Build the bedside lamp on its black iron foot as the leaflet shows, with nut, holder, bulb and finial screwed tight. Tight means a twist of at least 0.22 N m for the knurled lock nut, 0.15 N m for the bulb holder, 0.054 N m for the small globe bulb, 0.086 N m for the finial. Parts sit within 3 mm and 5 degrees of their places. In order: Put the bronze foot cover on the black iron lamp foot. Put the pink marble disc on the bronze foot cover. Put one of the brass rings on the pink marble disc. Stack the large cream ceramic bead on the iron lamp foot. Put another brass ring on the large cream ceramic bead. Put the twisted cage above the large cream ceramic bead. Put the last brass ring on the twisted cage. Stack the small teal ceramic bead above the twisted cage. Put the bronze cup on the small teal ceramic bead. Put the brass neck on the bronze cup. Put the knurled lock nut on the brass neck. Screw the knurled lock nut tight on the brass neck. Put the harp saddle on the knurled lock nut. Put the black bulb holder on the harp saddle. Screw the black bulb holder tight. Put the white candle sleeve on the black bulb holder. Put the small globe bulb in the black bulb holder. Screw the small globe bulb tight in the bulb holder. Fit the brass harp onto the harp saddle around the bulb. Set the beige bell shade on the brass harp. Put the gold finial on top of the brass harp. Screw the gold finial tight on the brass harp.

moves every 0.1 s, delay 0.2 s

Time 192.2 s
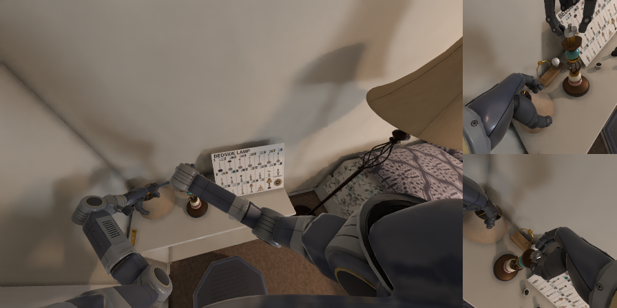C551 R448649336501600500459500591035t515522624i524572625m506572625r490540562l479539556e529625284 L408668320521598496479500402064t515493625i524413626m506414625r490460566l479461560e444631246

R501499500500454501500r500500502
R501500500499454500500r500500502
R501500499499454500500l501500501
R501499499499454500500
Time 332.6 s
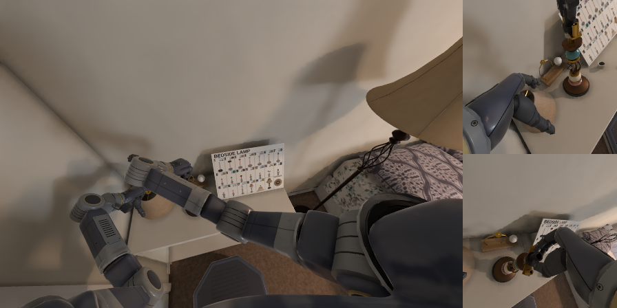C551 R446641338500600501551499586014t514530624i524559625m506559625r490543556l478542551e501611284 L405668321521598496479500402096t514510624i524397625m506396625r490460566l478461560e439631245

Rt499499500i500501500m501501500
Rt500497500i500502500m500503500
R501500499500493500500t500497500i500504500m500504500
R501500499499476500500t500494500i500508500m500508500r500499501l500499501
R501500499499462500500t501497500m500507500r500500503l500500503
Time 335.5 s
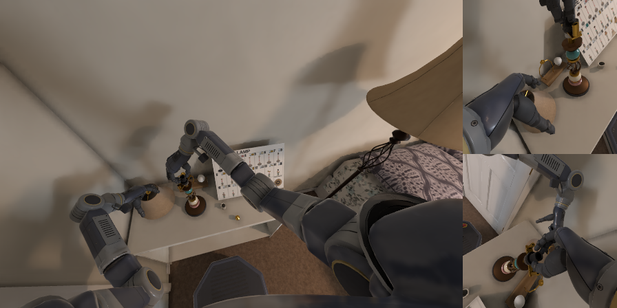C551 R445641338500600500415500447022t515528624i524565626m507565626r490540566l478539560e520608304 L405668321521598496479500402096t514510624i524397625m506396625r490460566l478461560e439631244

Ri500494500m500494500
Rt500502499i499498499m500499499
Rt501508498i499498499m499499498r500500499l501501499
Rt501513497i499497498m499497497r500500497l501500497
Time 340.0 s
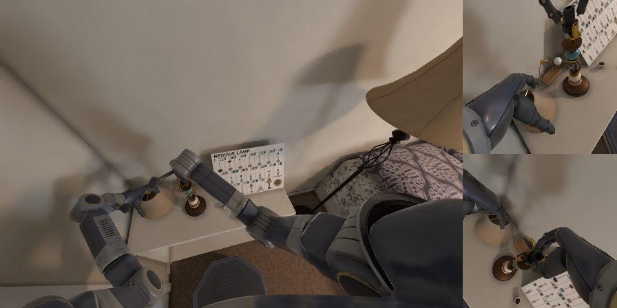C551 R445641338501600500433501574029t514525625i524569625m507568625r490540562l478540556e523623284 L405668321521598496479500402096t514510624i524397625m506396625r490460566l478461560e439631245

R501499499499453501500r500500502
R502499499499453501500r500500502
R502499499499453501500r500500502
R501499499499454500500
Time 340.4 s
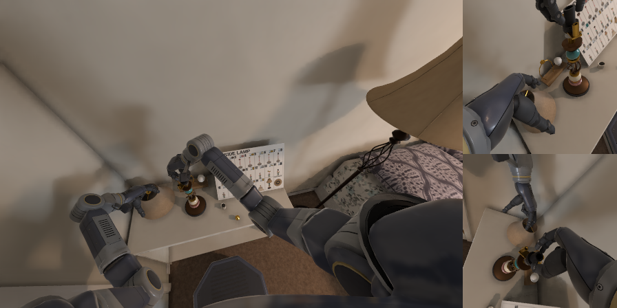C551 R445641338501600500401501512029t515525625i524569625m507568625r490540564l479539559e526620291 L405668321521598496479500402096t514510624i524397625m506396625r490460566l478461560e439631245

R501499499500454500500
R501499498500461500500
R502499498499479501500
hold
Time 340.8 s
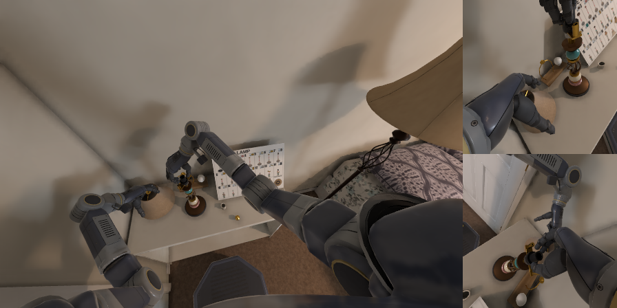C551 R445641338500600500412501453029t515525625i524569625m507568625r490540566l479539560e520609303 L405668321521598496479500402096t514510624i524397625m506396625r490460566l478461560e439631244

R502499499500499500500
hold
hold
Rt500506500i500495500m500495500
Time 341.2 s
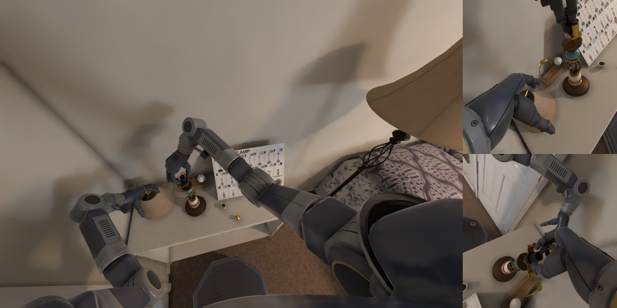C551 R445641338500600500423500437029t515525625i524569625m507568625r490540566l479539560e518605306 L405668321521598496479500402096t514510624i524397625m506396625r490460566l478461560e439631244

R501499499
Rt500506500i500494500m500494500
Rt500502500i500494500m500494500
Rt500500499i500494500m500494500
Ri500494500m500497500
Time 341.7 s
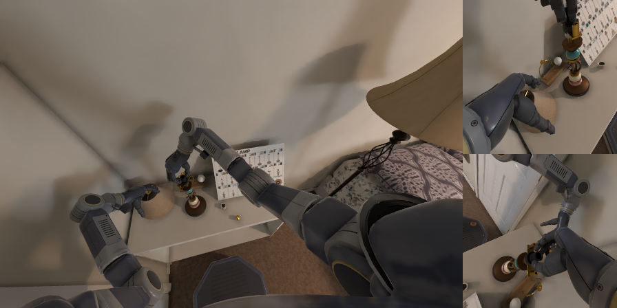C551 R445641338500600500423500437020t515529625i524564626m507564626r490540566l479539560e518605306 L405668321521598496479500402096t514510624i524397625m506396625r490460566l478461560e439631244

Rt501505499i499498499m500498499
Rt501510498i499498499m500497498r500500499l500500499
Rt501512498r500500497l500500497
Ri499497499l501500497
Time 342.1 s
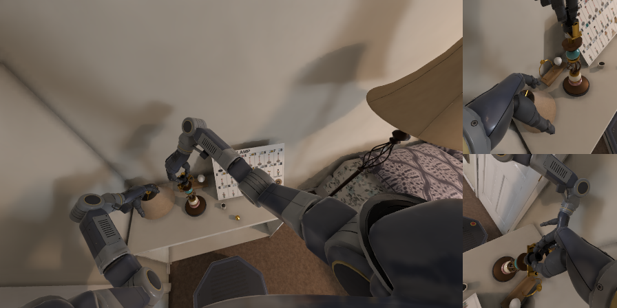C551 R445641338500600500423500437017t515528624i524559626m507560626r490540566l479539560e518605307 L405668321521598496479500402096t514510624i524397625m506396625r490460566l478461560e439631244

Rt501509498m499496498r500500497
Ri499495498r500500497l501501497
hold
Rr500500497
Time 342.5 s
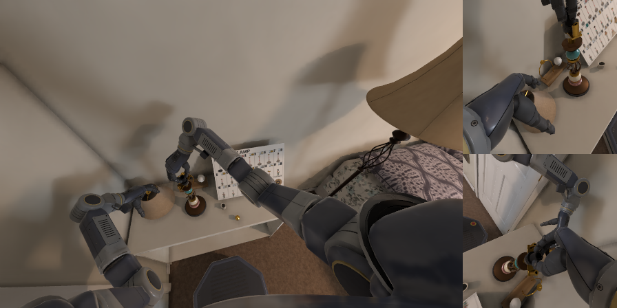C551 R445641338500600500423500437015t515531624i524561626m507561626r490540563l479539557e518605306 L405668321521598496479500402096t514510624i524397625m506396625r490460566l478461560e439631244

Rr500501497l500500498
hold
hold
Rr500501498l500501499
R501499499500507500500
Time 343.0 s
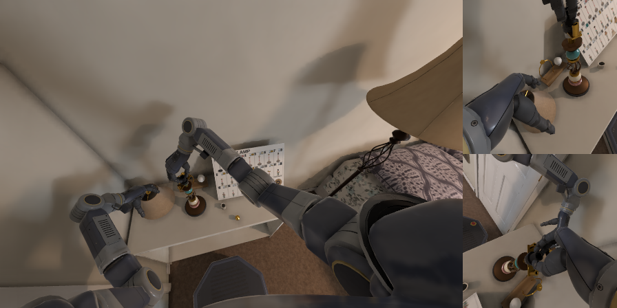C551 R445641338500600500423500437015t515530624i524560625m506560625r490540559l479540554e518605306 L405668321521598496479500402096t514510624i524397625m506396625r490460566l478461560e439631244

R501500499500524500500
R501500499500539500500r499501499l500501499
R501499499501544500500t501510498
R501499499501544500500t502511497m500496499r499501499
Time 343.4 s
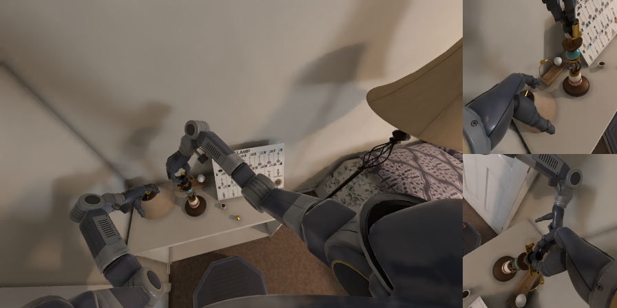C551 R445641338500600500410500457015t514530624i524560625m506560625r490541557l479541552e520609304 L405668321521598496479500402096t514510624i524397625m506396625r490460566l478461560e439631244

R500500499500544500500t502512496i499494498m500495498r500501499
R500500499500544500500t502512497
R500500499500544500500
R501500499500544500500
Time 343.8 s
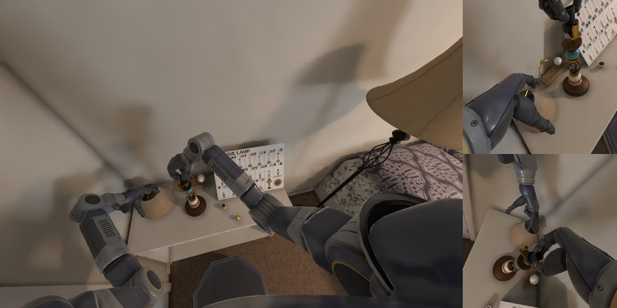C551 R445641338500600500403501523014t514531624i524560625m506560625r490543556l478542551e526620292 L405668321521598496479500402096t514510624i524397625m506396625r490460566l478461560e439631244

R501500499501544500500
R501500500501544499500
R501499500500545499500
R501500500500545500500
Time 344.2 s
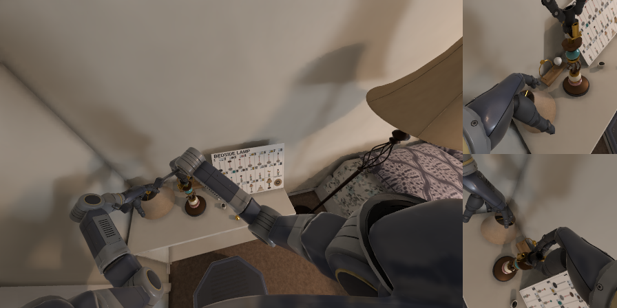C551 R445641338500600500432500573014t514531624i524560625m506560625r490543556l478542551e525623284 L405668321521598496479500402096t514510624i524397625m506396625r490460566l478461560e439631245

R501500500501544500500
R501499500501537499500
R501499500500521499500
hold
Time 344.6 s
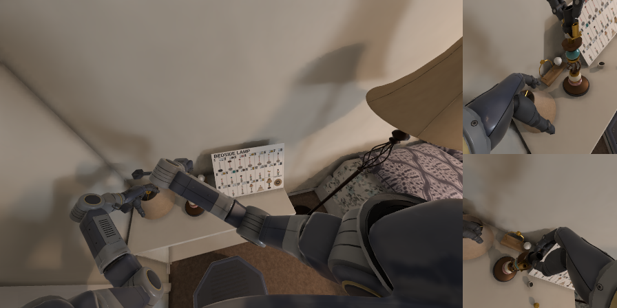C551 R445641338499600500499500600014t513531625i524560625m506560625r490543556l478542551e516620283 L405668321521598496479500402096t514510624i524397625m506396625r490460566l478461560e439631245

Rt504512496
hold
Rt502508498i499497499m500497499
Rt500501500i500499500m500499500
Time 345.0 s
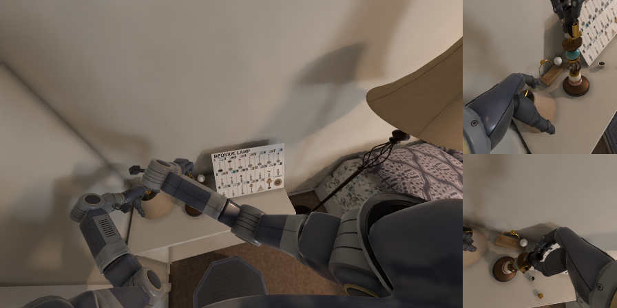C551 R445641338499600500511500599014t514530624i524560625m506560625r490543556l478542551e512618284 L405668321521598496479500402096t514510624i524397625m506396625r490460566l478461560e439631245

Rt499499500i500501500m500501500
Rt499498500i500503500m500503500
R501500499500493500500t500497500i500504500m500504500
R501500499500476500500t500495500i500507500m500507500r500499501l500499501
R502500498500462500500t501496500m500506500r500497503l500498504
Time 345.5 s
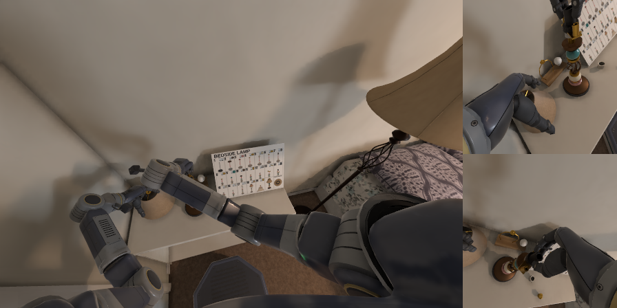C551 R445641338500600500509500600019t513528625i524562625m506562625r490543556l478542551e511618284 L405668321521598496479500402096t514510624i524397625m506396625r490460566l478461560e439631245

R502499499500457500500t502498500i500504500r500498506l500499503
R502499499500457500500t502500500r500499504l501498504
R501500499500457500500t501501500i500501500r500500503l501499504
R500500499499457501500r500500502l501499504
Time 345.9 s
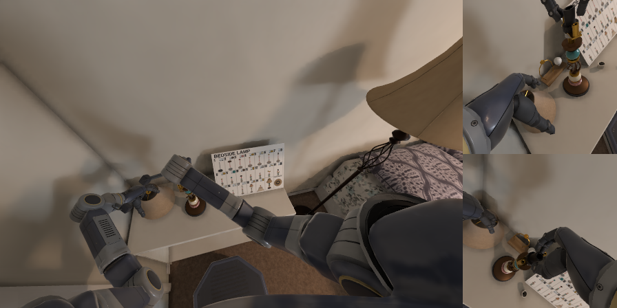C551 R445641338500600500455500589029t514524625i524568625m506568625r490540560l478540554e520622283 L405668321521598496479500402096t514510624i524397625m506396625r490460566l478461560e439631245

R501500499499457501500r500500502
R501499499500457500500r500500502
R501499499500456500500r500500502l500500501
R502499499499456501500r500500502
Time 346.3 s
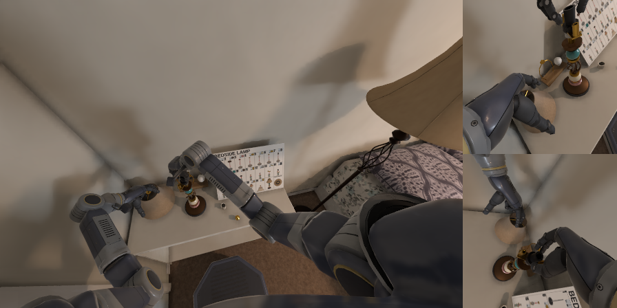C551 R445641338500600500414501551029t515524625i524569625m506568625r490540563l479539558e526623287 L405668321521598496479500402096t514510624i524397625m506396625r490460566l478461560e439631245

R502499499499457501500r500500502
R501499498500457500500
R501499498500457500500
R501499499500463500500
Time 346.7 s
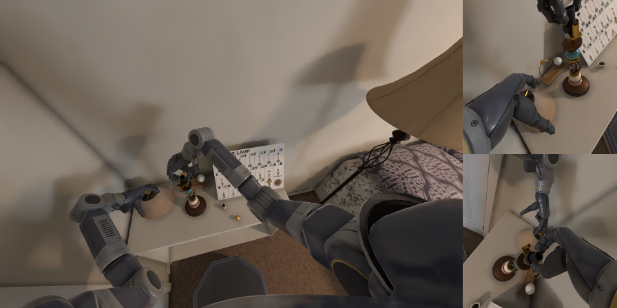C551 R445641338500600500401500487029t515524625i524569625m506568625r490540565l479539559e525616297 L405668321521598496479500402096t514510624i524397625m506396625r490460566l478461560e439631244

R501499499500480501500
hold
hold
hold
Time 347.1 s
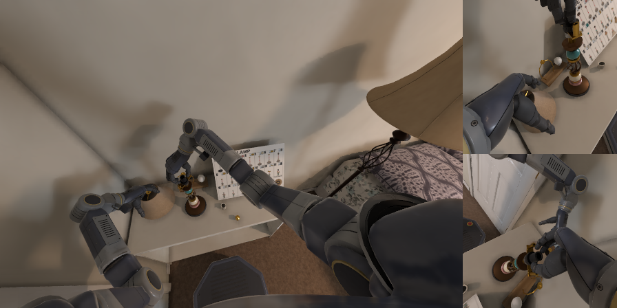C551 R445641338500600500420500440029t515524625i524569625m506568625r490540566l479539559e519606306 L405668321521598496479500402096t514510624i524397625m506396625r490460566l478461560e439631244

hold
Rt500504500i500498500m500498500
Rt500506500i500496500m500495500
Rt500506500i500496500
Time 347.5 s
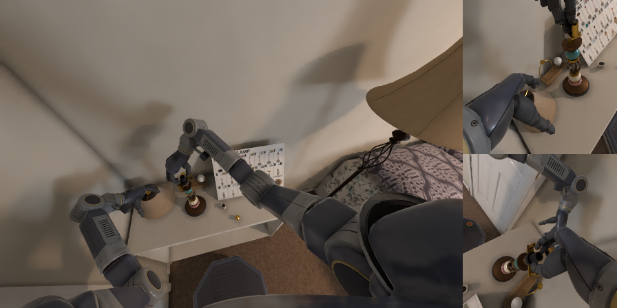C551 R445641338500600500420500440029t515524625i524569625m506568625r490540566l479539559e519606306 L405668321521598496479500402096t514510624i524397625m506396625r490460566l478461560e439631244

Rt500505500i500496500m500495500
Rt500500499i500496500m500495500
Ri500496500m500495500
Ri500495500m500495500
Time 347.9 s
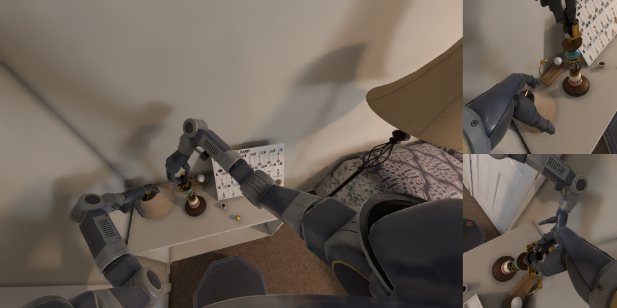C551 R445641338500600500420500440020t515529625i524564625m506563625r490540566l479539559e519606306 L405668321521598496479500402096t514510624i524397625m506396625r490460566l478461560e439631244

R501499499i500495500m501500500
Ri500495500
Rt501504500i499499500m500498499
Rt501509498i499498498m499495498r500500498l500501498
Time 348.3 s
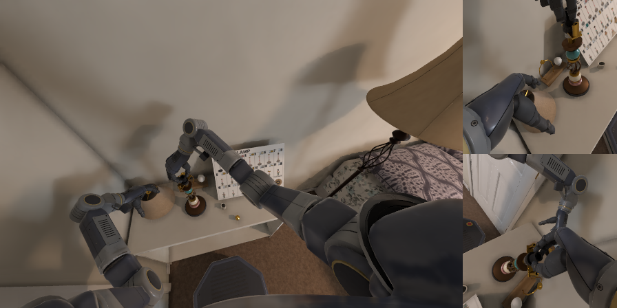C551 R445641338500600500420500440017t515527624i524560626m506559626r490540566l479539559e519606306 L405668321521598496479500402096t514510624i524397625m506396625r490460566l478461560e439631244

Rt501508498r500500497l501500497
Rt501508498i499497498l501501497
Ri499496499r500500497l501501497
Rr500500497
Rt500506499l500500498
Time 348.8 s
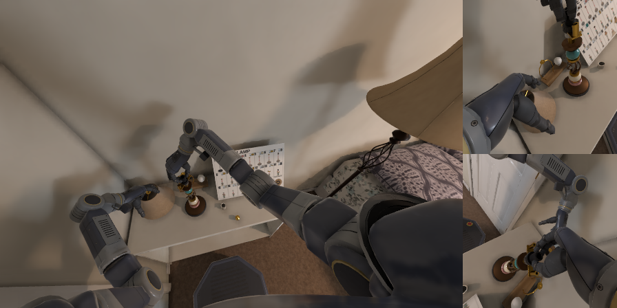C551 R445641338500600500420500440015t515529624i524560625m506559625r490540564l479539557e519606306 L405668321521598496479500402096t514510624i524397625m506396625r490460566l478461560e439631244

Rr500500497l500500498
hold
hold
Rt500507498r500501498l500501498
